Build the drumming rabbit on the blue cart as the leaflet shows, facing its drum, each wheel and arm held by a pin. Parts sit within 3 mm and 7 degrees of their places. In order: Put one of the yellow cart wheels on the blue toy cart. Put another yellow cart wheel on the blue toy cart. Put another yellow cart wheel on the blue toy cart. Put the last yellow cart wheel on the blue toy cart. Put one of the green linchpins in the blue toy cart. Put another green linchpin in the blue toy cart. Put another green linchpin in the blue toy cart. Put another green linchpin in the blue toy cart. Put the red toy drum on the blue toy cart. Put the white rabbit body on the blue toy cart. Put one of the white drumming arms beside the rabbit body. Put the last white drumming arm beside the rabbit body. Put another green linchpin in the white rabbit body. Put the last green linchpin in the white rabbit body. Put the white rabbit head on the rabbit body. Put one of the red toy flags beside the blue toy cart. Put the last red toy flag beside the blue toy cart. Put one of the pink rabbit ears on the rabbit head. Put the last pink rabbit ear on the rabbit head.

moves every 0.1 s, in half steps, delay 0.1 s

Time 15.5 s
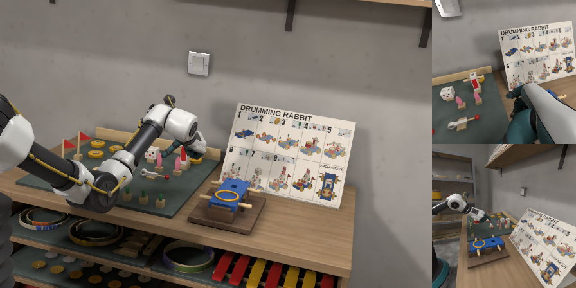C519 R483631623457577547574500567072t515488623i516606624m507543574r490540566l479539560e443623521

B538466578
B540465582
B541465581
R496496499 B541465581
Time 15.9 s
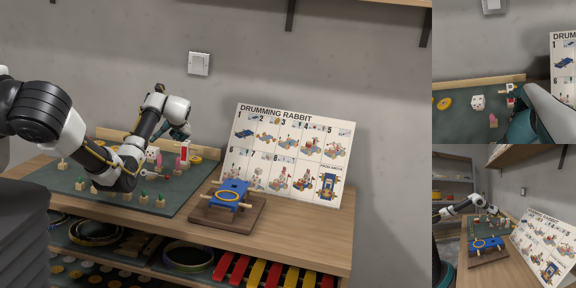C519 R463632663446577534554501584072t515488623i516606624m507543574r490540566l479539560e450623550

B539466580
R495494496502500501500 B537467577
B535469571
R498494495 B532472565
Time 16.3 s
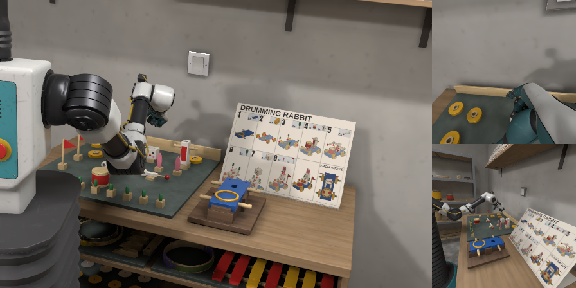C519 R441631688440576523536500593072t515488623i516606624m507543574r490540566l479539560e450624579

B528475557
B523479548
B518483538
B513487528
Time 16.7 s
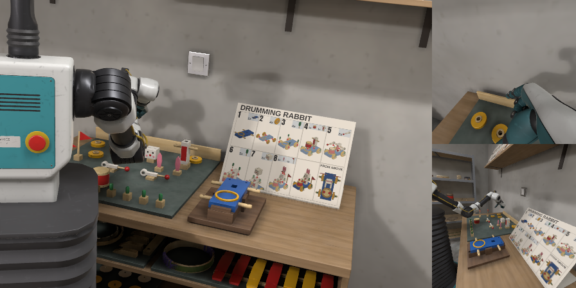C519 R421632704437576514522500597072t515488623i516606624m507543574r490540566l479539560e446624597

B508492517
hold
hold
hold
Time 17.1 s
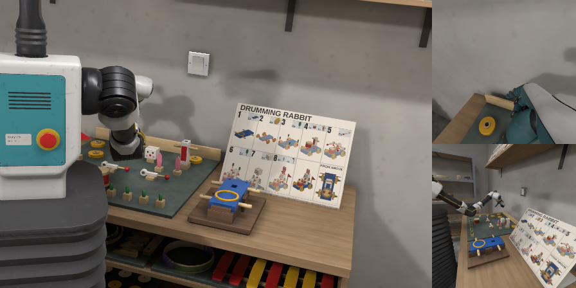C519 R417631707437576512519500598072t515488623i516606624m507543574r490540566l479539560e446624601

hold
hold
hold
hold
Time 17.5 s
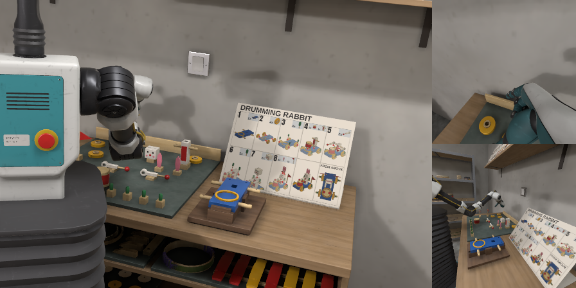C519 R417632707437576512519500598072t515488623i516606624m507543574r490540566l479539560e446623601

hold
hold
hold
hold
R503520499t500508502i500493502
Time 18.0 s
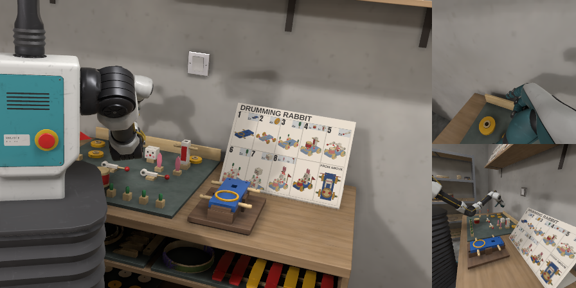C519 R417631707437576512519500598072t515488623i516606624m507543574r490540566l479539560e446624601

R505544498t500512501i500489501
R510572497t500511501i500488501
R510584497500502500500t500511500i500488500
R512592496t500504500i500496500
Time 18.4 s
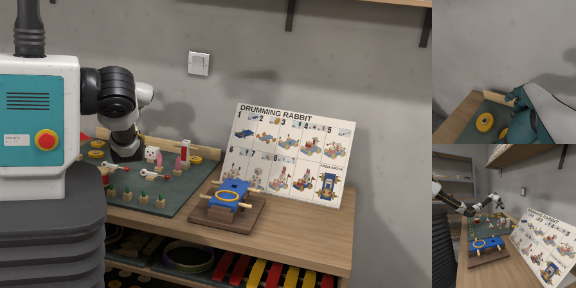C519 R418641707437576512519500598053t515500625i516593625m507543574r490540566l479539560e447627598

R510590495t500516500i500484500m500500498r500501498l500501498
R510574497503502499500t500503500i500496500m500501500r500501500l500501500
R507554498t500515499i500485499m500500498r500501498l500501498
R503526499t500496500i500506500m500500501r500500501l500500501
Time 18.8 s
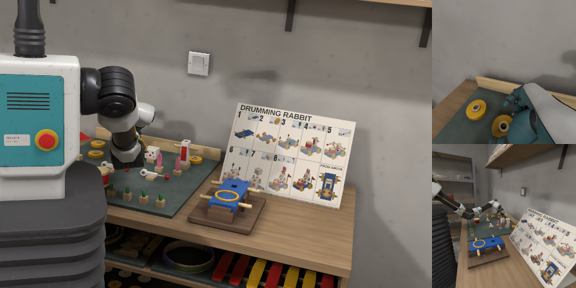C519 R421659707437577513520500598038t515510625i516582626m507544573r490541565l479539559e448629595

hold
R499498497
hold
hold
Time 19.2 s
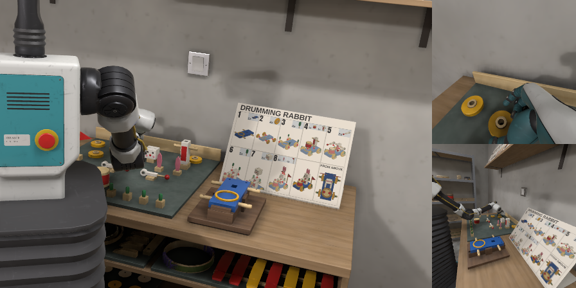C519 R421661707437577514521500598043t515507625i515587626m507543574r490540566l478539560e448629595

hold
hold
R498492495
hold
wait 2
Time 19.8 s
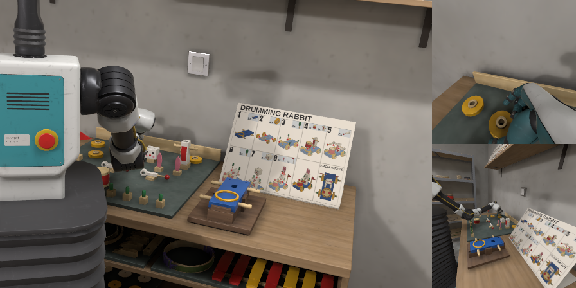C519 R421661707437577514521500598043t515507625i515587626m507543574r490540566l478539560e448630595

R499508497
R499518497
R499524497
R498522499
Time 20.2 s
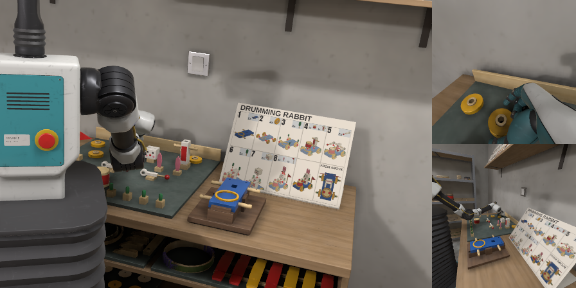C519 R421664707437577514521500598043t515507625i515587626m507543574r490540566l478539560e448630595

R499512497
R499502497
R499496497500500500500
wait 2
R501496498t500510500i500489500
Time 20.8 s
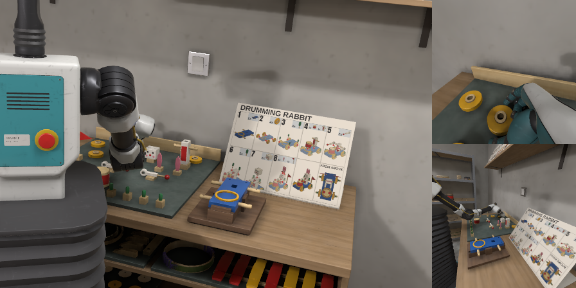C519 R421666707437577513521500598043t515507625i515587626m507543574r490540566l478539560e447629595

R502498501
Rt500500499i500499500
Rt500505499i500496499m500500499r500500499l500500499
Rt500513498i501489498m500500497r500500497l501500497
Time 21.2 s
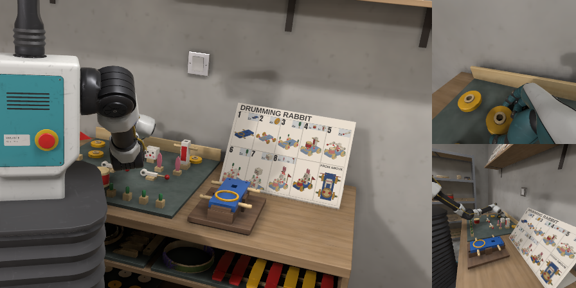C519 R421666707437577513521500598036t515511624i515581626m507543574r490540566l478539560e447629596

Rt501522497i501480496
Rm500500497r500500497
Rt502522497i502479497m500500497r500500497l501500497
Rm500500497
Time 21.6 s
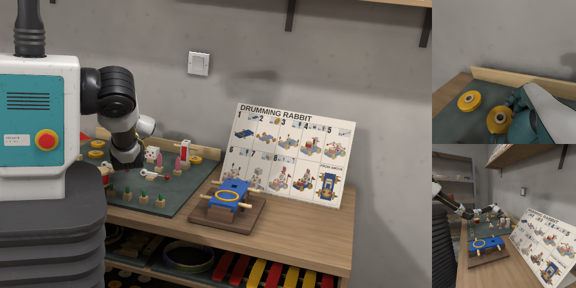C519 R421666707437577513521500598032t515514624i515578625m507544570r490540562l479539556e447629596

Rm500500497r500500497
Rm500500497r500500497l500500498
hold
Rt501521496i502480496m500500497r500501497l500500498
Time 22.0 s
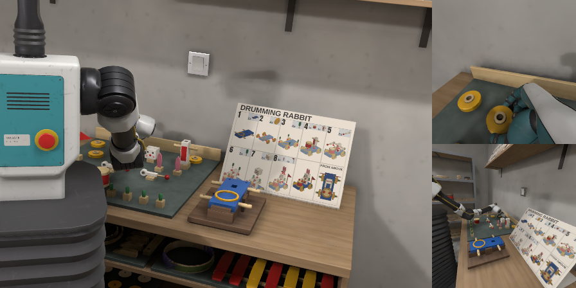C519 R421666707437577513521500598032t515514624i515578625m507544566r490540558l479539553e447629596

hold
hold
R506470489499502496500t501520497m500501498r499501499l500501499
R514444479498504489500
R528436463498506476500
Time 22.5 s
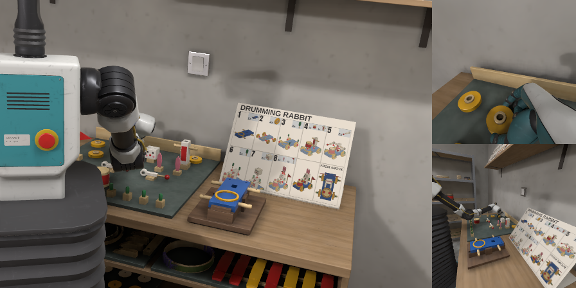C519 R423662706440579514522500598032t515514624i516578625m507544563r490541557l478540552e448631594

R538446448498506465500t501520497i501481497r500502499l500501499
R545454440497508461500
R548454436496508458500
R548458436496508458500t501519497i502482497l500501500
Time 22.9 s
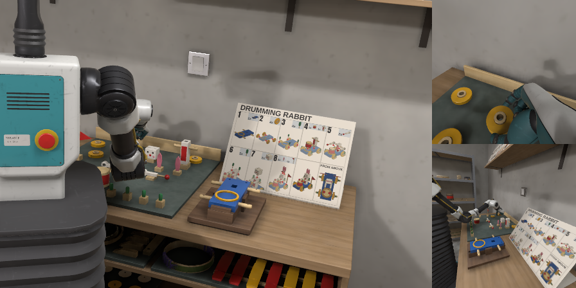C519 R432653695461591515527495596032t515514624i515578625m507545563r490543556l478541551e449636588

R549462433496508458500
R552470421496508456500t501518497
R556476409496508458500
R558482402494508457500
